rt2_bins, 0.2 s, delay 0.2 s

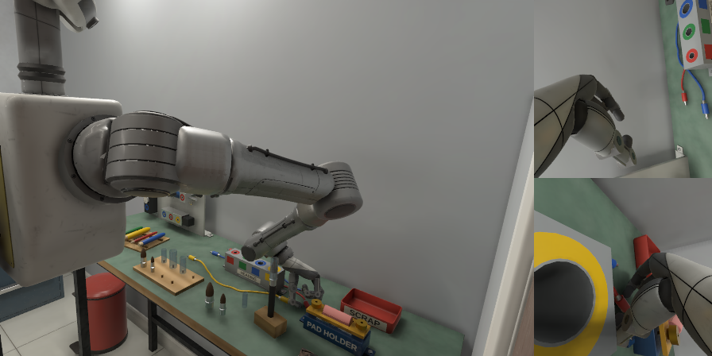R 578 -277 6, -35 -36 -86, 72 -70 0, 15, tips 16 29 122, 17 75 124, 7 47 80, -11 43 71. L 586 154 250, 51 54 -67, -72 69 0, 13, tips 16 -30 122, 18 -72 124, 7 -47 80, -11 -44 71. Base. Camera -172 -627 567, 80 56 -22, 58 -81 6

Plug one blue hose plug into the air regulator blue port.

0 129 128 137 128 128 128 218 128 128 128 128 126 128 128 128 128 128 128 128 128 128 127 128 128 128 222 128 128 128 128 128 128 128 128 128 128 128 128 128 128 128
